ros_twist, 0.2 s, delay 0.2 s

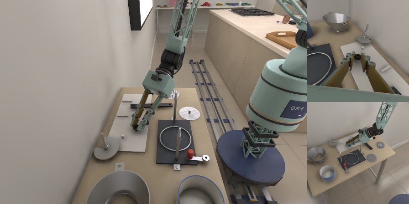R 330 -821 42, 66 -43 -62, -55 -83 0, 27. Camera 810 -715 527, -80 -6 -60, -6 100 -2

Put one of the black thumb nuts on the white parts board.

twist: {linear: {x: 0.000, y: 0.000, z: 0.000}, angular: {x: 0.00, y: 0.00, z: 0.00}}
gripper: {position: 0.040}
